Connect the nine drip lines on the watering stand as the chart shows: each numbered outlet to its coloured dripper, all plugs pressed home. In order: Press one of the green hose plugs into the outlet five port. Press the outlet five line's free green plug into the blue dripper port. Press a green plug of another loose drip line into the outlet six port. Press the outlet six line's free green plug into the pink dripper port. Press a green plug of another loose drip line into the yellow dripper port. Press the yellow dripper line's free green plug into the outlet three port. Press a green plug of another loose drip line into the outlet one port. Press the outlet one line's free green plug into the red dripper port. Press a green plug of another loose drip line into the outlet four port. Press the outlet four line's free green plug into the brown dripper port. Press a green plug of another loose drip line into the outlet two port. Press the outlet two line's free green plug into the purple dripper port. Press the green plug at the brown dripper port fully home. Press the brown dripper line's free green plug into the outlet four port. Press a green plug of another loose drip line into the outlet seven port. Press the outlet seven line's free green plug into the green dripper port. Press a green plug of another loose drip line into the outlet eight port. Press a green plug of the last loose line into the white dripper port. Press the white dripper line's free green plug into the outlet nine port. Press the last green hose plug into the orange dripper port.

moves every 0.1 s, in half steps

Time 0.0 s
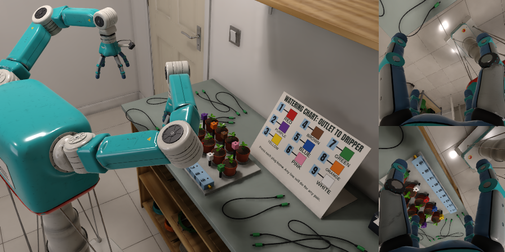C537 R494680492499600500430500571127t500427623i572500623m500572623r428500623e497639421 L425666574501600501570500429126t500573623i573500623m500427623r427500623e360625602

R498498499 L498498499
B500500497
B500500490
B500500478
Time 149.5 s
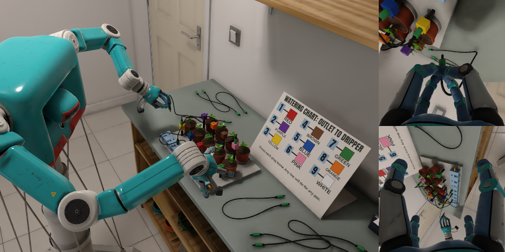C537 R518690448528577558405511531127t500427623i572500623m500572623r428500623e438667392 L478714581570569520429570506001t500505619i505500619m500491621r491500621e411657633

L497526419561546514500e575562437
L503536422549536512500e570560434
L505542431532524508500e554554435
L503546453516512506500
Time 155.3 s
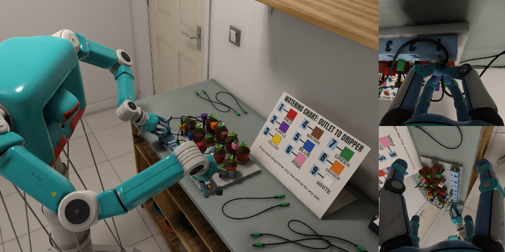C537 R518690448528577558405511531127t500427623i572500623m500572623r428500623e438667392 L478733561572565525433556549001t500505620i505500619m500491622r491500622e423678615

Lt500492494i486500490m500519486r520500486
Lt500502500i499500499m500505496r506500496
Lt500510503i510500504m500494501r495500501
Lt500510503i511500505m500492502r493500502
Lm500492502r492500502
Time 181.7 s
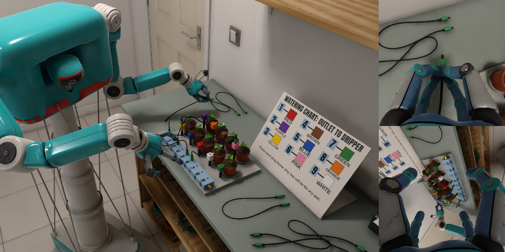C537 R485677452546577544422511562101t500443624i557500623m500557623r443500623e390653426 L525723614569572512562451439001t500506619i505500618m500491621r491500621e418698597

R500548500 L496410476520524504500
R497554500 L495392459537542505500e522498539
R499546502 L490392440549552507500e530496545
R499534502 L487404425555558506500e541494542
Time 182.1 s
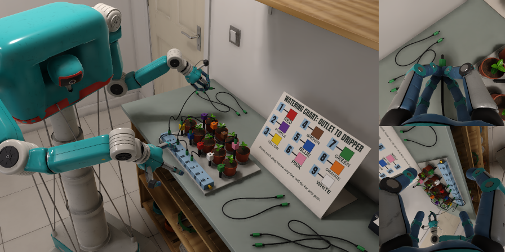C537 R485688452546577545422511562101t500443624i557500623m500557623r443500623e388657429 L524702606569571512544471415001t500506619i505500618m500491621r491500621e423697603

R500514500 L488422415556560507500e549492535
L486438413558560509500e557490532
L486450413558560509500e562486528
L487464419556560507500e563484524
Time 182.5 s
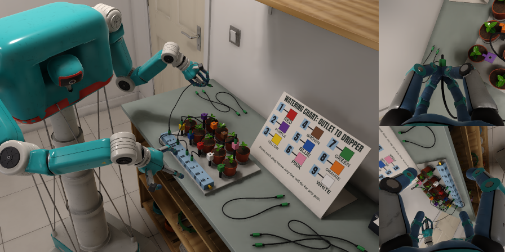C537 R485690452546577544422511562101t500443624i557500623m500557623r443500623e388658429 L521688587570571511502514401001t500506619i505500618m500491621r491500621e434695610

L487476425556560507500e562482523
R497498500 L488486430556558507500e562480520
L491496436556558507500e560476518
L491504438557560506500
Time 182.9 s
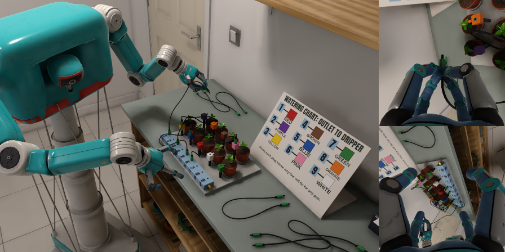C537 R485690452546577544422511562101t500443624i557500623m500557623r443500623e388658429 L519685572571570511461552424001t500506619i505500618m500491621r491500621e448691614

L490512443557560506500
L489520444559560507500
L489530444559558507500
L489538441559558507500
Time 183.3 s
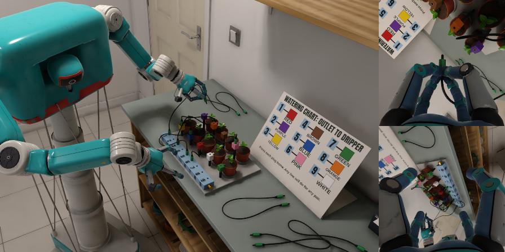C537 R485690452546577544422511562101t500443624i557500623m500557623r443500623e388658429 L517690559572568510435572476001t500506619i505500618m500491621r491500621e459685616

L490546440557558506500e547476487
L490552437557558506500e545478480
L488560439559558507500e540480471
L488564439556554507500
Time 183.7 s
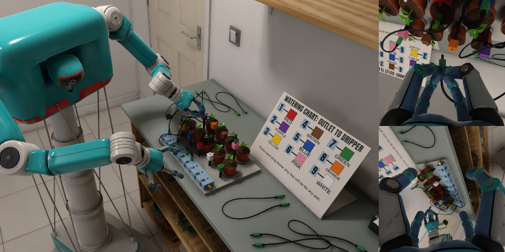C537 R485690452546577544422511562101t500443624i557500623m500557623r443500623e388658429 L515702546573567509434566537001t500506619i505500618m500491621r491500621e468681611

L491564445543542504500
L491564454529530503500
L491556470513514503500
L494542482
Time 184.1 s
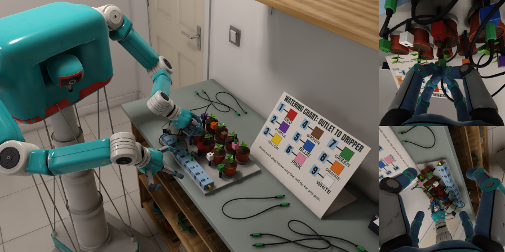C537 R485690452546577544422511562101t500443624i557500623m500557623r443500623e388658429 L514716536573567509444552565001t500506619i505500618m500491621r491500621e470681603

L496522492
hold
L499498502498502499500
hold
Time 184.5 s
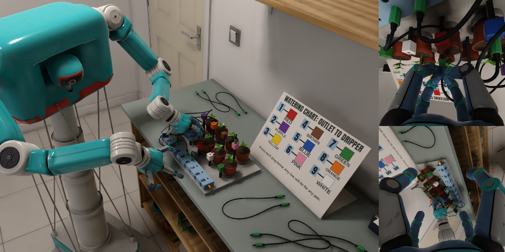C537 R485690452546577544422511562101t500443624i557500623m500557623r443500623e388658429 L513719535574567509445552565001t500506619i505500618m500491621r491500621e469682603

L499498502500500500500
hold
hold
hold
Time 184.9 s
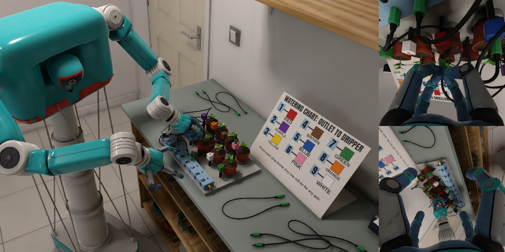C537 R485690452546577544422511562101t500443624i557500623m500557623r443500623e388658429 L513719535574567509445552565001t500506619i505500618m500491621r491500621e469682603

hold
hold
hold
L497498500
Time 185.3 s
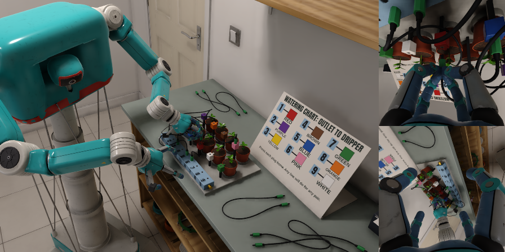C537 R485690452546577544422511562101t500443624i557500623m500557623r443500623e388658429 L513719535574567509445552565001t500506619i505500618m500491621r491500621e469682603

L492506501501500493500
L486512499503500487500
L488512498
L496512499501500496500
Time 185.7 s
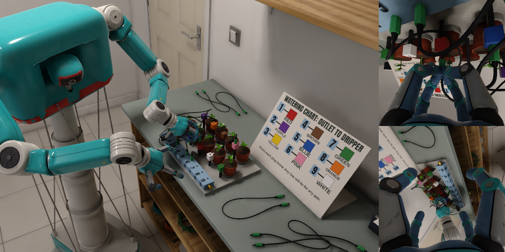C537 R485690452546577544422511562101t500443624i557500623m500557623r443500623e388658429 L512721535577563509448554566001t500506619i505500618m500491621r491500621e467683602

L499512502
L499510502
hold
hold
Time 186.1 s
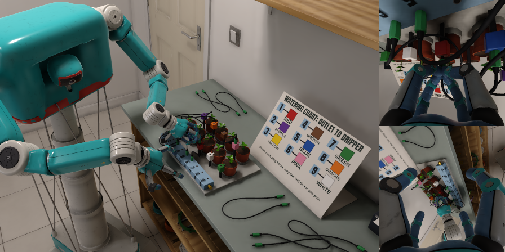C537 R485690452546577544422511562101t500443624i557500623m500557623r443500623e388658429 L512723534578562509449555566001t500506619i505500618m500491621r491500621e466684601

hold
L499510502
L497516503
L497520503
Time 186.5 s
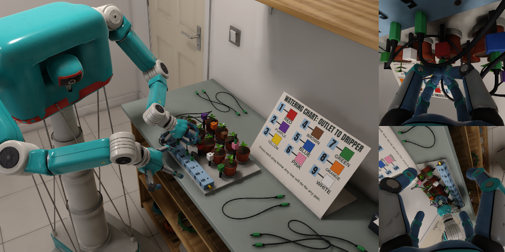C537 R485690452546577544422511562101t500443624i557500623m500557623r443500623e388658429 L512724534579561509449555566001t500506619i505500618m500491621r490500621e466684601

R502498501 L497522503
L497526503i481500486
L497524503
L496524502
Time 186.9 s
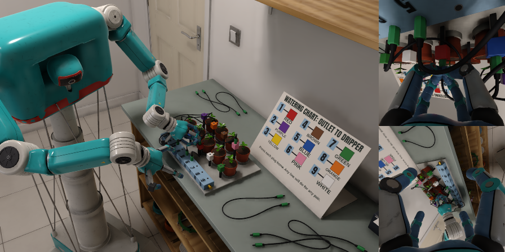C537 R485690452546577544422511562101t500443624i557500623m500557623r443500623e388658429 L512725534579560509450556565001t500506619i505500618m500491621r490500621e466684601

hold
hold
L497512503e505498504
L497502503e507496504
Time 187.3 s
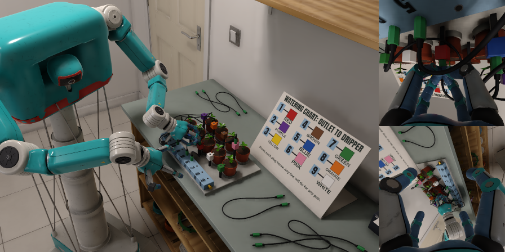C537 R485690452546577544422511562101t500443624i557500623m500557623r443500623e388658429 L512725534579560509449556566001t500506619i505500618m500491621r490500621e466684601

L499498502
L499494502
L499492502
hold
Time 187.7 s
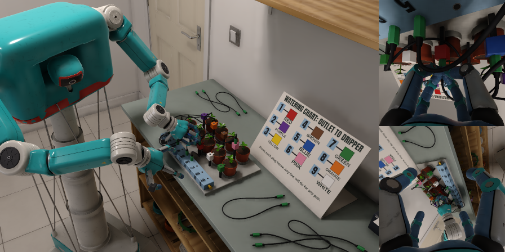C537 R485690452546577544422511562101t500443624i557500623m500557623r443500623e388658429 L512725535578562509448555566001t500506619i505500618m500491621r490500621e467684601

L499494502
hold
L499496502
hold
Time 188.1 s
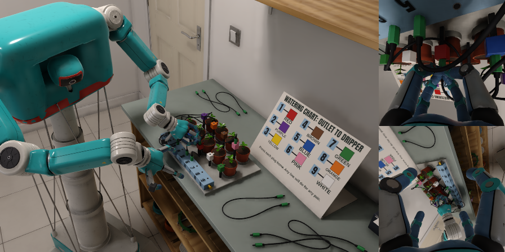C537 R485690452546577544422511562101t500443624i557500623m500557623r443500623e388658429 L512725535578562509448555566001t500506619i505500618m500491621r490500621e467684601

hold
hold
hold
hold
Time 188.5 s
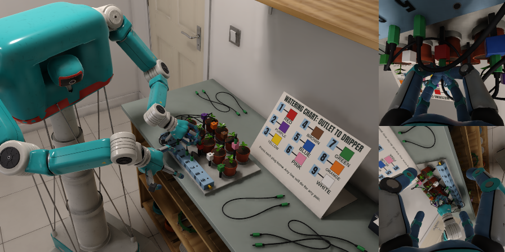C537 R485690452546577544422511562101t500443624i557500623m500557623r443500623e388658429 L512725535578562509448555566001t500506619i505500618m500491621r490500621e467684601

hold
hold
R499494502
R499478502 Lt500490494i483500489m500522484r522500484
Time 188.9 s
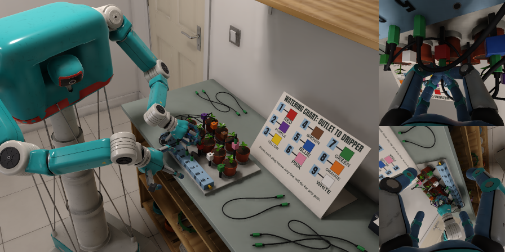C537 R485690452546577544422511562101t500443624i557500623m500557623r443500623e388658429 L512725535578562509448555566001t500506619i505500618m500491621r490500621e467684601

R497458500 L499492502t500499499i495500497m500510493r510500493
R496434502 L498472509t500509504i508500504m500496501r496500501
R497416503 L499444520502500501500t500512504i513500505m500491502r492500502
R497408503 L508418540512504507500m500489502r490500503
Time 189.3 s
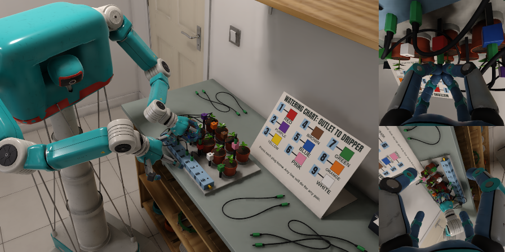C537 R485678452546577544422511562101t500443624i557500623m500557623r443500623e390653426 L512719536577563510448554566010t500513622i510500621m500489621r489500621e468682604

R497410503 L519408562526506516500m500490502
R499418502 L527408577535510524500i503500501m500496501r497500501e552444543
R499428502 L530414590541512532500t500504500i505500500m500496500r495500500e553434549
R499444502 L528426598540514533500t500509500i509500500m500492500r491500500e544432557
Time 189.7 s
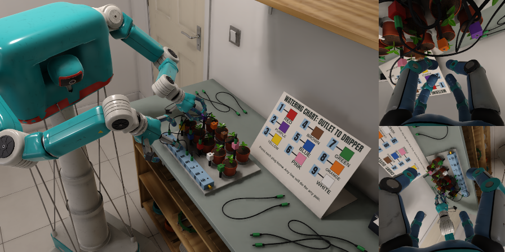C537 R485661452546577544422511562101t500443624i557500623m500557623r443500623e392645424 L517701552567571520446528579025t500519623i518500623m500480623r482500623e478671613

R496458502 L527434605537514533500i509500500m500493500e536424566
R497476500 L523446613534514534500e528412575
R499490502 L519452615532514534500e526384584
L515466616530516533500e518362585
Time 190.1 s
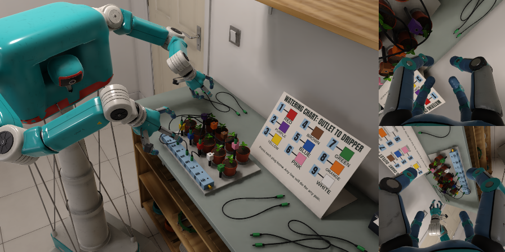C537 R485655452546577544422511562101t500443624i557500623m500557623r443500623e393642424 L522689576551579534453493588040t500527623i526500623m500474623r474500623e484652629

L513472622529514534500e499370580
L508482626525514536500e476396573
L502492623522514536500e466412563
L499500627520514535500
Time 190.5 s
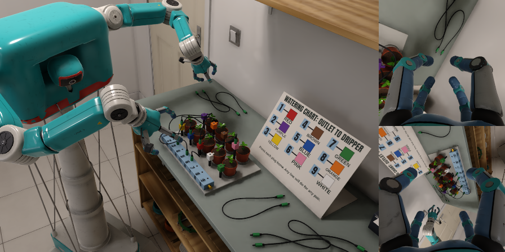C537 R485655452546577544422511562101t500443624i557500623m500557623r443500623e393642424 L523686602535583544468466588040t500527623i527500623m500474623r473500623e481627646

L498506625520514535500
L493514624519516537500
L490522622516516537500
L487528622515516541500
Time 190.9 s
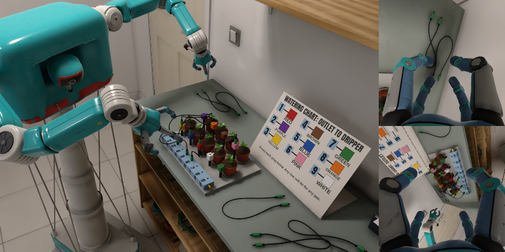C537 R485655452546577544422511562101t500443624i557500623m500557623r443500623e393642424 L522689629518583553490448585040t500527623i527500623m500474623r473500623e474612653

L484534619514516543500
L483540615513518544500
L481546611512518549500
L481546596511518553500
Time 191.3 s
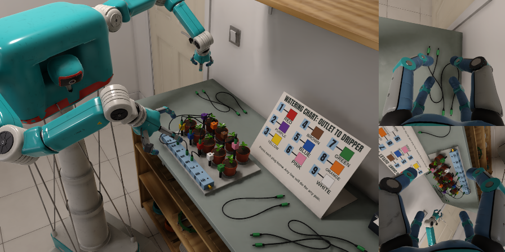C537 R485655452546577544422511562101t500443624i557500623m500557623r443500623e393642424 L518698654497580560519442579040t500527623i527500623m500474623r473500623e472611654

L483540574508518553500
L490526544504516545500
L493516521502512535500
L496504507502506520500
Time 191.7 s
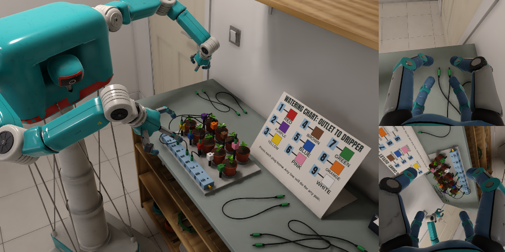C537 R485655452546577544422511562101t500443624i557500623m500557623r443500623e393642424 L515704665477573564546450573040t500527623i527500623m500474623r473500623e474622653

hold
hold
L498498499
hold
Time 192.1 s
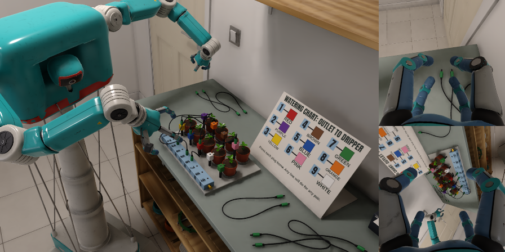C537 R485655452546577544422511562101t500443624i557500623m500557623r443500623e393642424 L515704665475572565548451573040t500527623i527500623m500474623r473500623e474623653

hold
R499500502 L499502502
R499508502e500514500 L499510502e497518503
R499524502e500528500 L499524502e495532503
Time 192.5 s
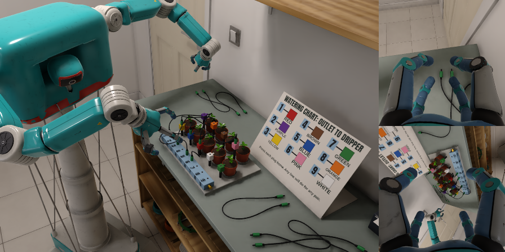C537 R485656452546577544422511562101t500443624i557500623m500557623r443500623e393643424 L515706665476572565548451573040t500527623i527500623m500474623r473500623e474625653

R499536502e500540500 L497538500e497542503
R500546500e498546499 L499546502e500548500
R497556500e497552500 L499554502e500558500
R497546500e497548500 L500546500e500550500
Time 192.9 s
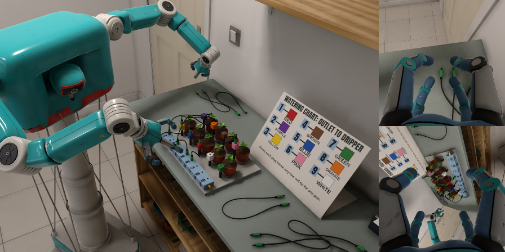C537 R485667452546577544422511562101t500443624i557500623m500557623r443500623e393653424 L515716665475572565548451573040t500527623i527500623m500474623r473500623e474635653

R499536502e500542500 L499538502e500542500
R499540502e500542500 L499540502e500542500
R497540500e500542500 L499538502e500542500
R497536500e500540500 L500536500e500540500
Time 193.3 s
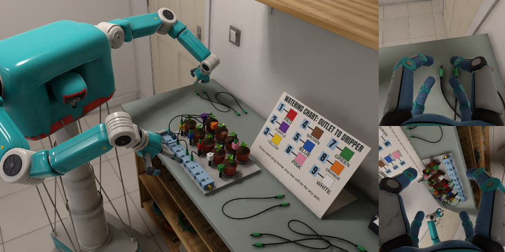C537 R485676452546577544422511562101t500443624i557500623m500557623r443500623e393662424 L515725665475572565548451573040t500527623i527500623m500474623r473500623e474644653

R499532502e501538498 L500534500e499536502
R500536500e501540498 L497538500e499540502
R500540500e501544498 L497540500e499544502
R499540502e501544498 L500540500e500544500
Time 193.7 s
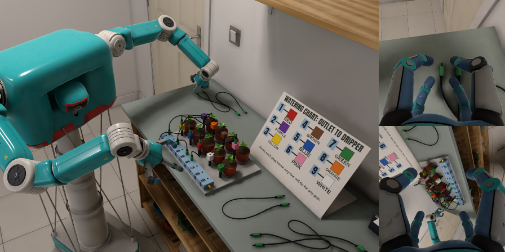C537 R485684452546577544422511562101t500443624i557500623m500557623r443500623e393671423 L515734665476572565548451573040t500527623i527500623m500474623r473500623e473653653

R499534502e501542498 L500536500e500540500
R497524500e503534497 L499524502e499528502
L499508502e499514502
L499500502
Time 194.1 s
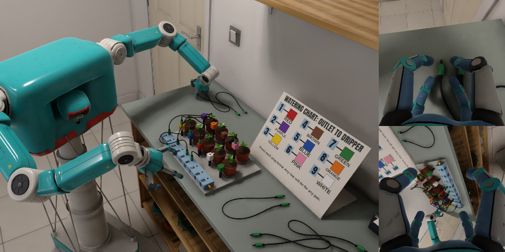C537 R485690452546577544422511562101t500443624i557500623m500557623r443500623e394678423 L515740665476572565548451573040t500527623i527500623m500474623r473500623e473659653

hold
hold
hold
L497504500500504500500t500497500i498500500m500503500r502500500
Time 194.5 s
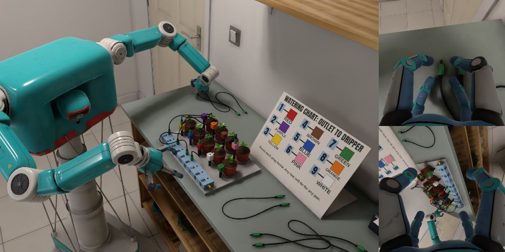C537 R485690452546577544422511562101t500443624i557500623m500557623r443500623e394677423 L515740665476572565548451573040t500527623i527500623m500474623r473500623e473659653

L494510501500508500500t500495500i495500500m500505500r505500500
R499498502 L496520502t500495500m500505500
L497526500t500495500i495500500m500505500r505500500
L500522500t500498499i497500499m500503499r503500499
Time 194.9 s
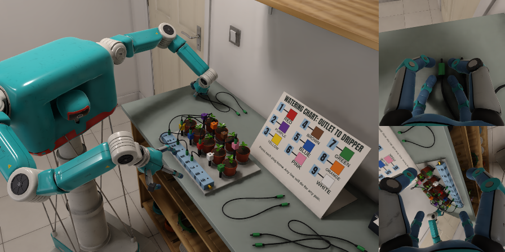C537 R485690452546577544422511562101t500443624i557500623m500557623r443500623e394677423 L515744665478572566551451571030t500522623i522500623m500478623r478500623e473662653

L500514500t500491496i487500494m500513494r513500494
L500506500t500497499i495500498m500505498r504500498
L497502500t500490496i487500494m500513494r513500494
Lt500486493i481500490m500519489r519500490
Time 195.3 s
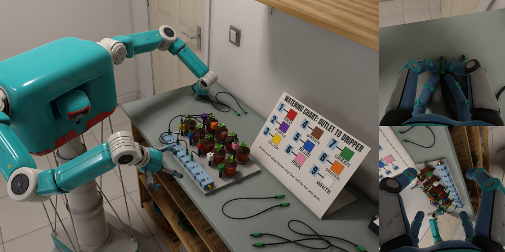C537 R485690452546577544422511562101t500443624i557500623m500557623r443500623e394677423 L515746665478572566551451571015t500515621i514500620m500487620r486500620e473664653

L499498502t500504502i505500503m500494503r495500503
Li511500506m500491505r491500505
L499502502m500489505r490500505
L499508502m500494503r494500503
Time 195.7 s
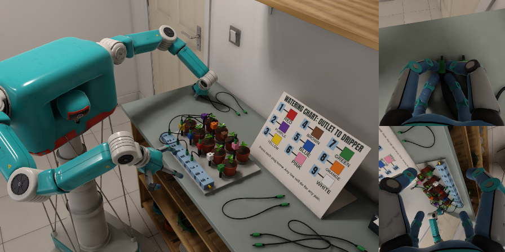C537 R485690452546577544422511562101t500443624i557500623m500557623r443500623e394677423 L515746665478572566551451571020t500518622i516500622m500485622r485500622e473664653

L499498502m500494502r494500503
Lm500493503r493500503
L499500502m500493502r493500502
Lm500494502r493500502
